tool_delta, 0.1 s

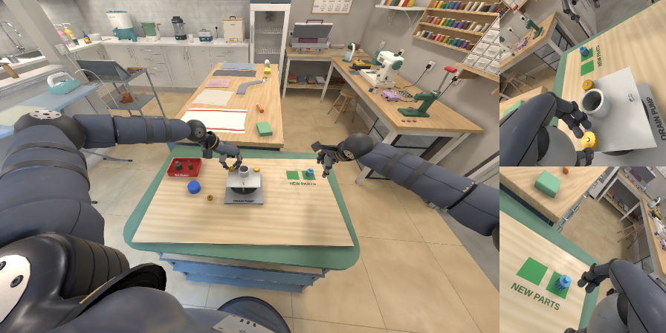R 294 485 465, 0 100 0, 12 0 99, 59, tips 14 9 124, 24 84 126, 6 83 125, -10 40 66, -21 39 59. L -78 508 492, 0 100 0, -94 0 -34, 20, tips 11 -29 124, 24 -68 126, 6 -62 124, -10 -43 56, -22 -42 51. Base. Head 22 46. Camera 647, 0 72 70, 100 0 0

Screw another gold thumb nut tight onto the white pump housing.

R501500499500500500499t500500500i500500500m500501500r500500500l500500500 L504512482500500495514t504508500i500495500m500489501r500501504l500501503 B500500500
